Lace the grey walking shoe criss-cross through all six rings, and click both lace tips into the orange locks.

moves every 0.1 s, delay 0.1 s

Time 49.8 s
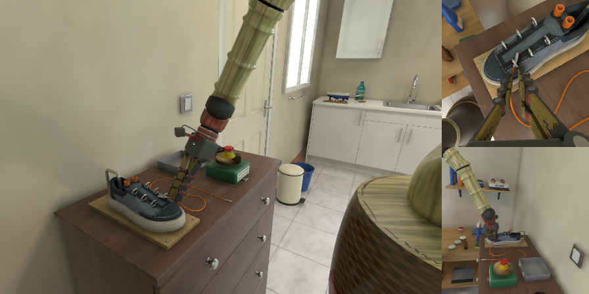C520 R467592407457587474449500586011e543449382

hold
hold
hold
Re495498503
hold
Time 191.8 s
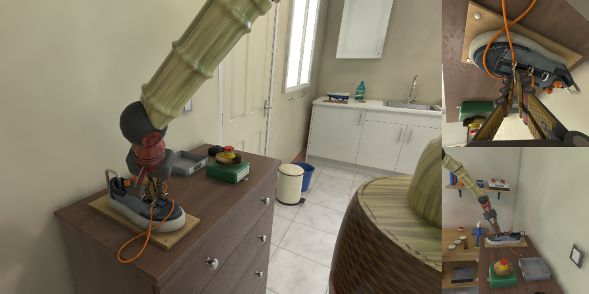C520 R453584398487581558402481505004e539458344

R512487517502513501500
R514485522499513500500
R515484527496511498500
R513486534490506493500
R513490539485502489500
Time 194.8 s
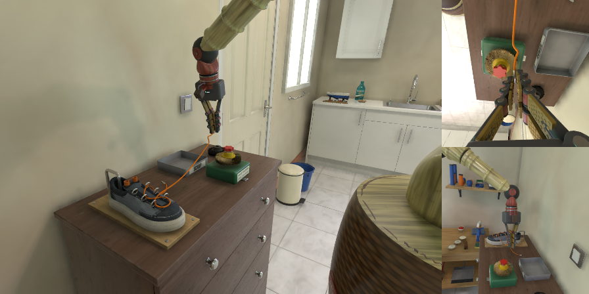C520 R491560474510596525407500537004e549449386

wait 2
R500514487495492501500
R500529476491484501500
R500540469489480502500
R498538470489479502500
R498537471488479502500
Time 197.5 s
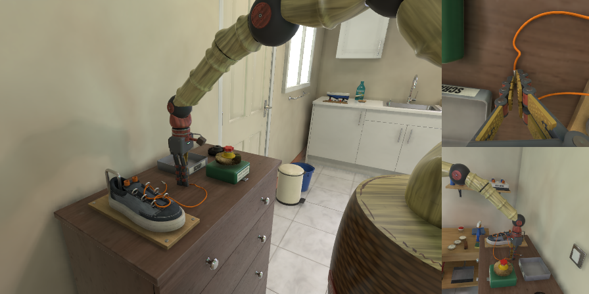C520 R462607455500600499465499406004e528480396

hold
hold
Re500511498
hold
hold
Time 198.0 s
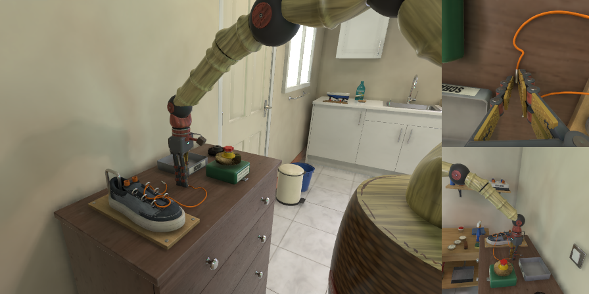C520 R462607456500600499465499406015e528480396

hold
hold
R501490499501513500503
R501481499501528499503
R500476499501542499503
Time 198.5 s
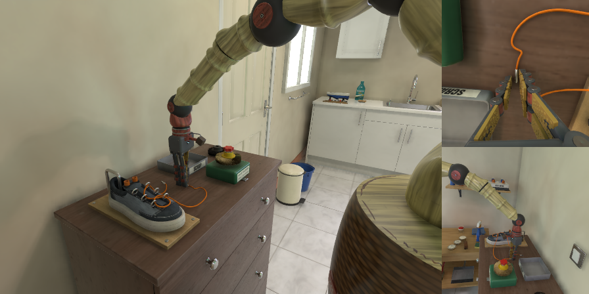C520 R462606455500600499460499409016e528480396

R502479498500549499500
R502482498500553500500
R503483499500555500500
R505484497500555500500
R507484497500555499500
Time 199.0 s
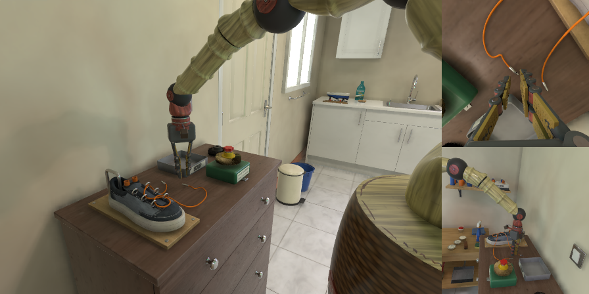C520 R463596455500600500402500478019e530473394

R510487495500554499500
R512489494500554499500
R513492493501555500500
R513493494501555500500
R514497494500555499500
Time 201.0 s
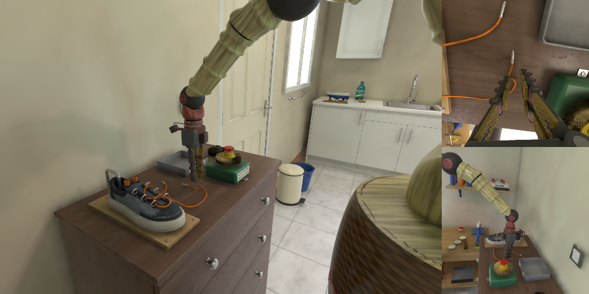C520 R474599451500600500535500594019e535468392

hold
hold
R499502498500502500512
R497507496500505500500
R496510495500506500500
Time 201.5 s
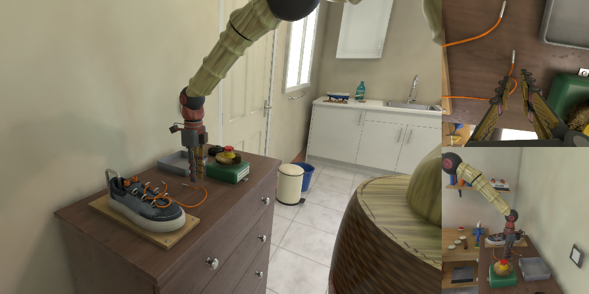C520 R474600450500600500537500593019e535468392

R496509495501506501500
R497508497501504501500
R499509497
R500508498
R501508499500500500500
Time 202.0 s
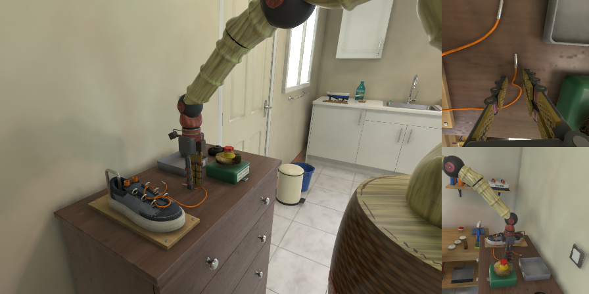C520 R472606449500600500544500590031e533471392

hold
hold
hold
R501504498
R501506498500500500490
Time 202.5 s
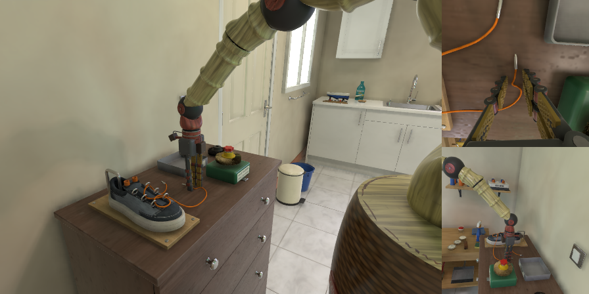C520 R472606449500600500544500590030e533473393

R502506498499500500490
R502506498499500500490
hold
hold
R501506498499500500490
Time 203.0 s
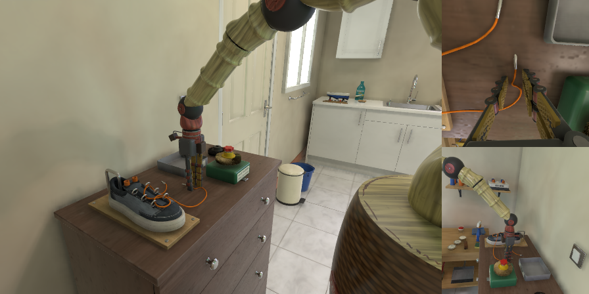C520 R472606450500600500544500590026e533473393

R501506496499500500490
R501506496499499500490
R501505494499499499493
R502505495499499499494
hold
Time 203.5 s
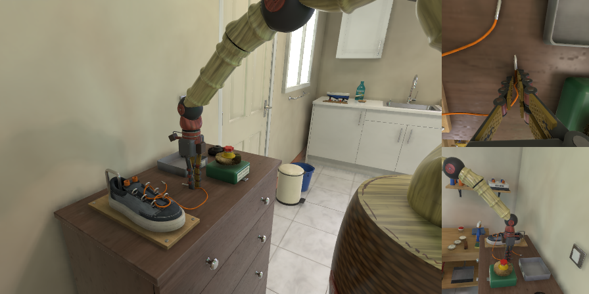C520 R472607450500600501544499590008e532473393

R503504496499500500500
hold
hold
hold
hold
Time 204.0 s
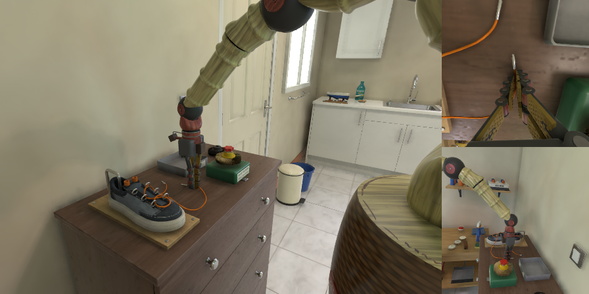C520 R471607450500600501544500590003e532473393

hold
hold
hold
hold
hold
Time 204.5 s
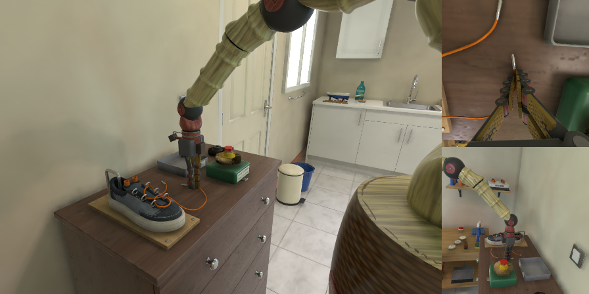C520 R471607450500600501544500590003e533473393

hold
hold
hold
hold
hold
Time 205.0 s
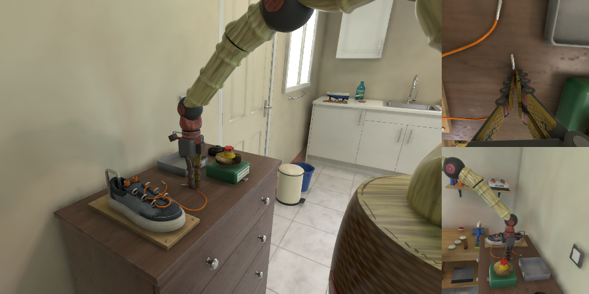C520 R471607450500600501544500590003e533473393

hold
hold
hold
hold
hold
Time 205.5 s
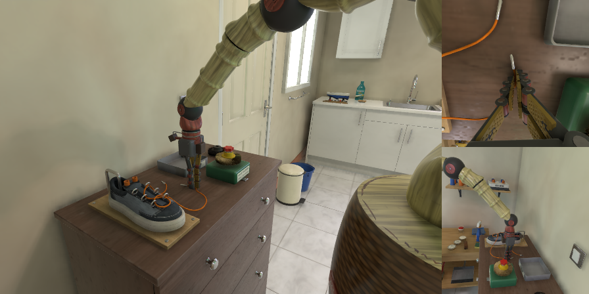C520 R471607450500600501544500590003e533473393

hold
hold
hold
hold
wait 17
R506488494
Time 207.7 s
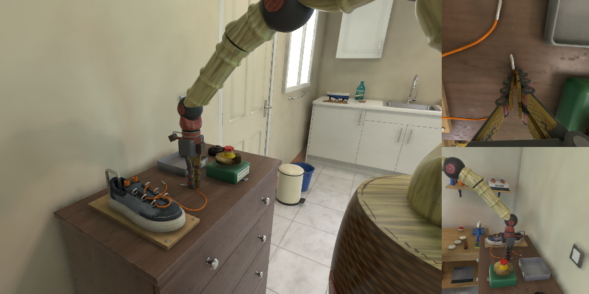C520 R471607450500600501544500590003e533473393

R509472490499499500500
R508459484501496502500
R507459475502492505500
R504469466504489511500
R502478461505487516500
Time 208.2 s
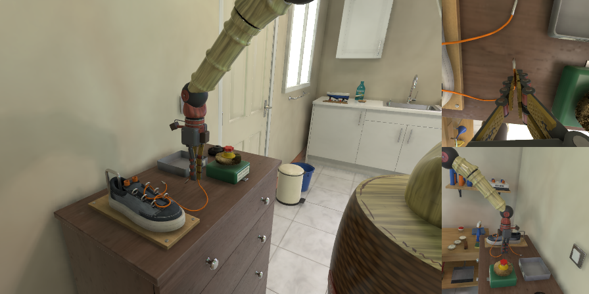C520 R474593442495600502537500593003e538461386

R501487458505487519500
R500489458505487521500
R501491459504488521500
R503491460503489520500
R504490461502490520500
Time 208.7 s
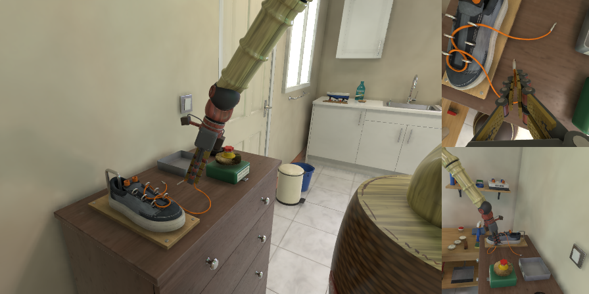C520 R475588424464593506518500598003e555449370

R504490463501491519500e536515470
R502493472501494518500
R499497485500497517500e511508496
R496500493500499516500e501505506
R495501496500500516500e494503510
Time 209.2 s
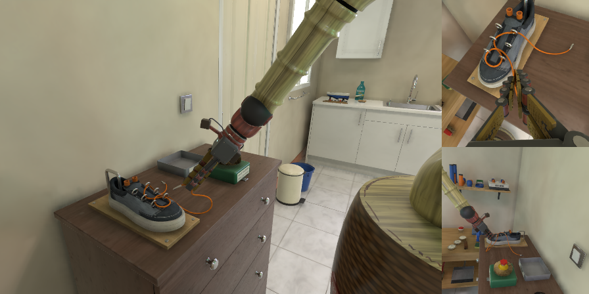C520 R476585408435576503505501600003e571455357

R496502495501500516500e494507510
R495499495501500516500e493509511
R495499494501500516500e491512512
R495499494501500516500e490513514
R494500494501500516500e488515515
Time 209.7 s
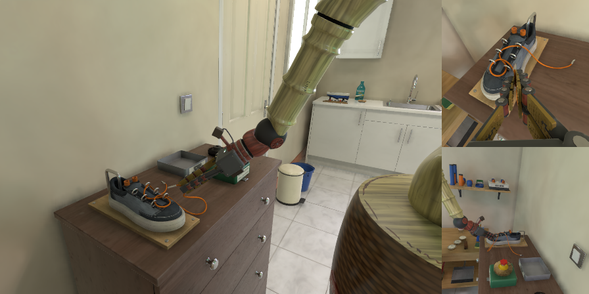C520 R473586406417556504505501600003e569458362

R493500495501500515500e486517516
R496500496501500511500e489514512
hold
hold
hold
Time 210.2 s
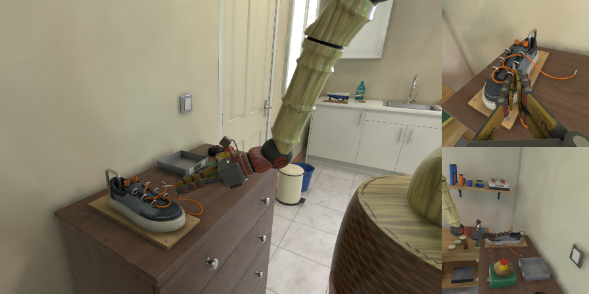C520 R471586404409541504505501600003e564464368

hold
hold
hold
hold
hold
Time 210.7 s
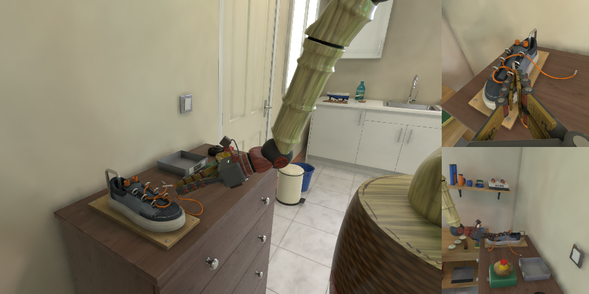C520 R471586404409541504505501600003e564464368

R499501500
R497503501
R496505502
R497505502
R497505502
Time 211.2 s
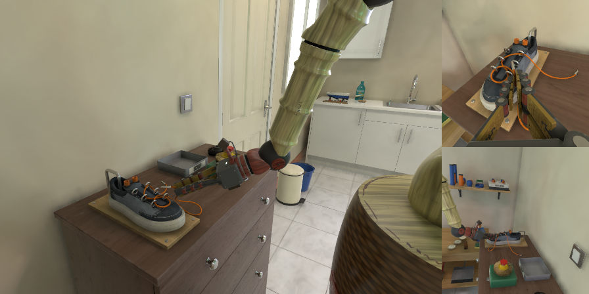C520 R469588405409541504505501600003e563466369

R497504501
hold
R500499500
Re487493511
Re487493511
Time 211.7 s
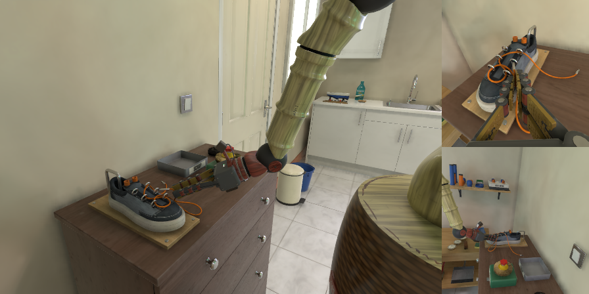C520 R468590406409541504505501600003e562468370

hold
hold
hold
hold
hold
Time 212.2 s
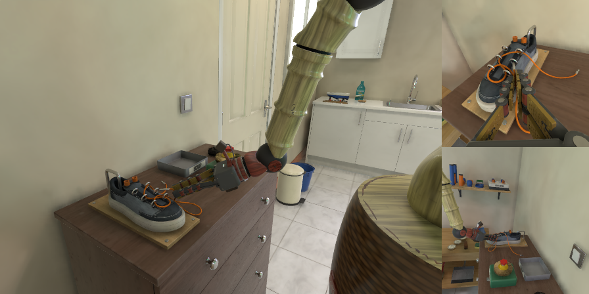C520 R468590406409541504505501600003e560466373

hold
hold
hold
hold
R500499499
R498500499
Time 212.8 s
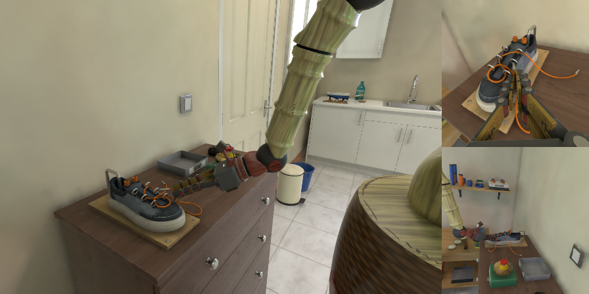C520 R468590406409541504505501600003e560466373

R496500499
R495500500
R495500500
R496501500
Re482494514
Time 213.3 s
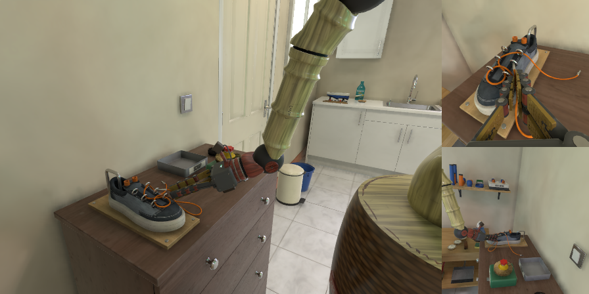C520 R465591406409541504505501600003e558468373

R499498499
hold
R500499499
hold
hold
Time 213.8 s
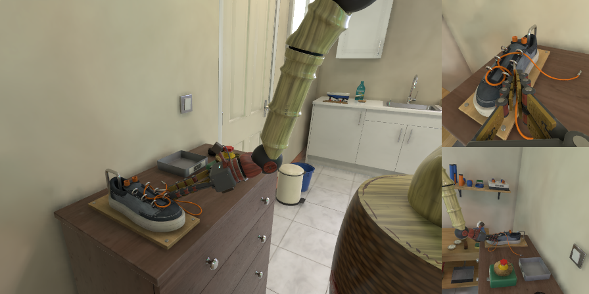C520 R465591406409541504505501600003e556467375

Re491496506
R499499501
R498499504
R497498505500499499500
R496497504500497497500
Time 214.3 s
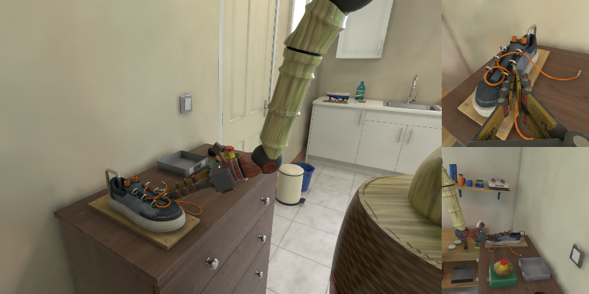C520 R464592407409541504505501600003e555467376

R497497502501494495500
R498497502501490492500
R498496502501487490500
R497495503501485489500
R497497503502485489500
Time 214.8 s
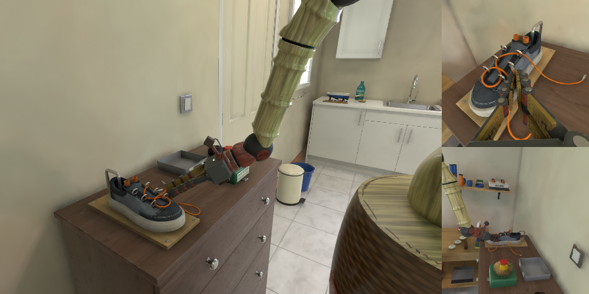C520 R462591409414550493492500600003e554463380

R497496503502486489500
R497496502502486489500
R497496501503486489500
R496497500504486489500
R496497500505486489500
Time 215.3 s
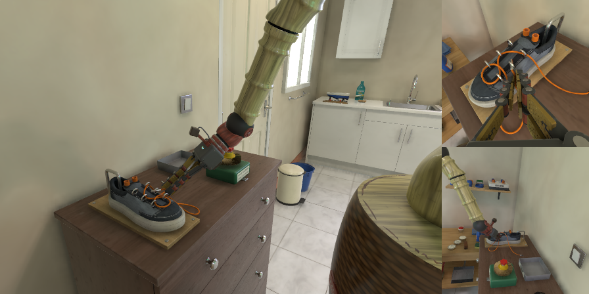C520 R460590411429566475467500595003e549457385

R496496500505487489500
R496496500505488489500
R498497499506491487500
R499497497507496486500
R500497496507500489500
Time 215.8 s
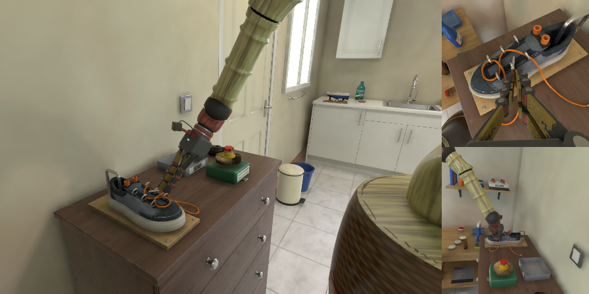C520 R458589411450581469448501586003e542453386

R500499495504502495500
R501501496
hold
hold
R501502496499500500508
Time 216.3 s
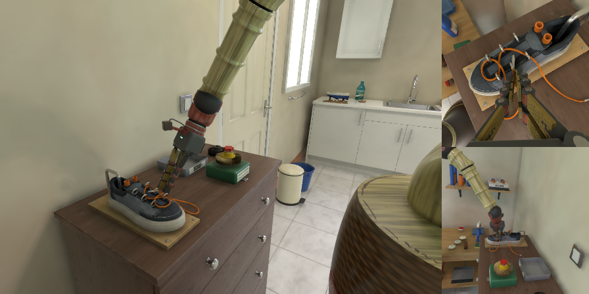C520 R458589411457587475449500586003e539450383

hold
hold
R502500497
hold
hold
